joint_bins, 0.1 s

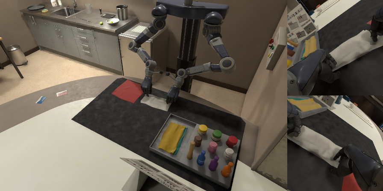R joints 57 44 -111 99 9 -58 68, 457 -99 17, 0 13 -99, 100 2 1, 15, tips 15 26 125, 15 67 126, 7 44 74, -10 40 66, -22 39 60. L joints 39 63 -122 98 14 -55 97, 459 78 16, 1 -13 -99, -100 2 -1, 15, tips 15 -25 124, 15 -68 126, 6 -43 75, -10 -40 66, -21 -39 59. Torso joints 790. Base. Camera 1401 453 989, -62 -40 -67, -51 86 -4

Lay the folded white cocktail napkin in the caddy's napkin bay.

128 128 128 127 127 129 128 39 128 128 128 128 128 128 128 128 128 128 128 128 128 128 128 128 128 128 128 128 128 128 39 128 128 128 128 128 128 128 128 128 128 128 128 128 128 128 128 128 128 128
